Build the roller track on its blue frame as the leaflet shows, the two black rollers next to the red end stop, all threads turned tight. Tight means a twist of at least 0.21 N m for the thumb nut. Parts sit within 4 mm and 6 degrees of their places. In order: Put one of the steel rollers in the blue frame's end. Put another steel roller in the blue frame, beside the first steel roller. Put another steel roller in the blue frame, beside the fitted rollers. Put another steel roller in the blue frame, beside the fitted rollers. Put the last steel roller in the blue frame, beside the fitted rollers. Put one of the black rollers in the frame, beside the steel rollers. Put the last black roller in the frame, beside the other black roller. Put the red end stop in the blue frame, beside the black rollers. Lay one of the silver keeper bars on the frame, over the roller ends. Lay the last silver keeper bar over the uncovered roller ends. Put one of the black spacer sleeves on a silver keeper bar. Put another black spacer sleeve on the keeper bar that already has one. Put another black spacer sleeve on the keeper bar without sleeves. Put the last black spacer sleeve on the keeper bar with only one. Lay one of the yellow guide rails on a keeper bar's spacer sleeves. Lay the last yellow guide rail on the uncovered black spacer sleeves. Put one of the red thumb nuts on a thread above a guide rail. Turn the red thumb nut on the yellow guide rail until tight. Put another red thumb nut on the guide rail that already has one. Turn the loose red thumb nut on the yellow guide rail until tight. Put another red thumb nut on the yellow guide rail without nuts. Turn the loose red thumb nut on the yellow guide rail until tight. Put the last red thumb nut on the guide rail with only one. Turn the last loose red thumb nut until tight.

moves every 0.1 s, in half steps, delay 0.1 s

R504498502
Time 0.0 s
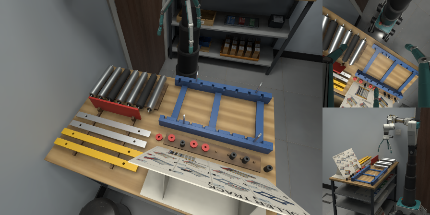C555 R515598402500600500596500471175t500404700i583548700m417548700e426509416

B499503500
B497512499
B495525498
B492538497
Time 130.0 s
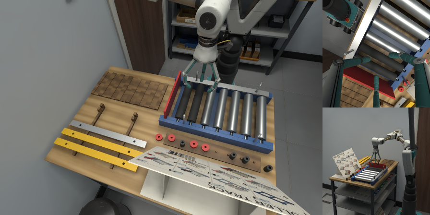C555 R530636371501600501466501406066t500475699i540523700m460523699e466558436

R376500451
R376500451e486512523
R376500451
R376500449
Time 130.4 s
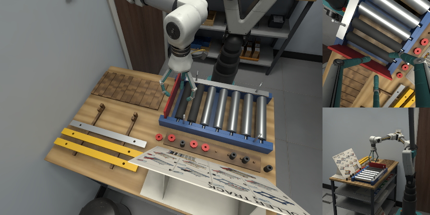C555 R507636362501600501466502406066t500475699i540523700m460523699e462561441

R376500449498498502500
R376500451
R376498451
R376500451e510508475
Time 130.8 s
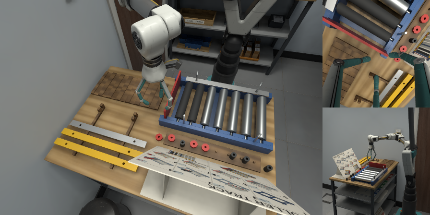C555 R486637353501600501467501406066t500475699i540523700m460523699e462564442

R376500451e515508465
R376500451e522504456
R376500451
R376502449498500504500
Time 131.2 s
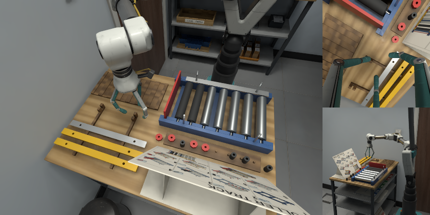C555 R464637344501600501467501406066t500475699i540523700m460523699e464565436

R380512452
R391538457
R411562464
R442576479
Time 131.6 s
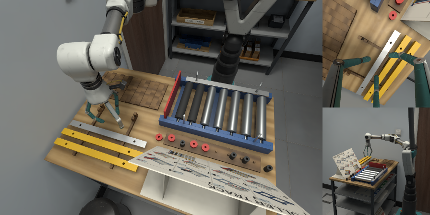C555 R442640335501600500467501406066t500475699i540523700m460523699e471568423

R471570489
R492546499
hold
hold
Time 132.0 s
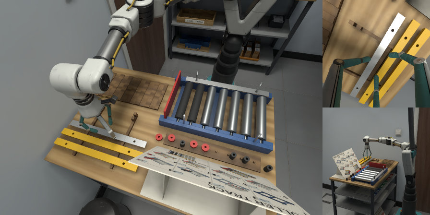C555 R434652332501600500467501405066t500475699i540523700m460523699e478576415

hold
hold
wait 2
R508496505
hold
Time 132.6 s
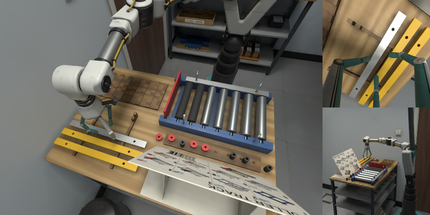C555 R434653332500600500467500406066t500475699i540523700m460523699e477576415

hold
hold
R506516504
R504534504
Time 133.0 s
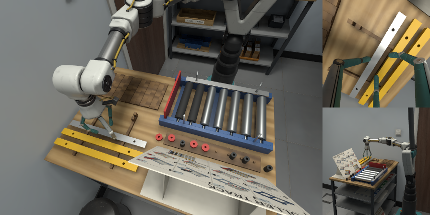C555 R434653332500600500467500405066t500475699i540523700m460523699e477576415

R503550506
R504550504e511526487
R506542504
R506530503
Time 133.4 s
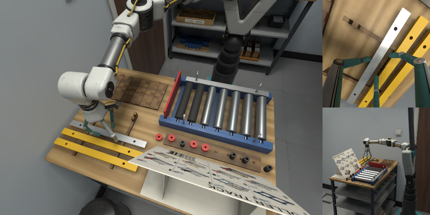C555 R434660332500600500467500406066t500475699i540523700m460523699e477580415

R506516504
R504508504
hold
hold
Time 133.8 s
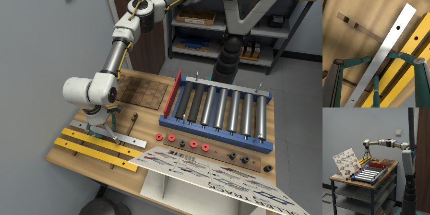C555 R434665332500600500467500406066t500475699i540523700m460523699e477581415

hold
Rt500506501i490494500m510494500
Rt500505502
Rt500506501i491495500m509495500
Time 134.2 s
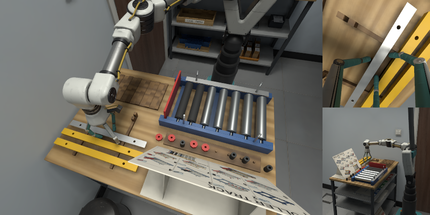C555 R434665332500600500467500406061t500477700i538522700m462522699e477582415

R506496504t500508500i495497500m505497500
Rt500509499i493495499m506495500
Rt500510499i493493499m507494500
Rt500512497i493491498m507492499
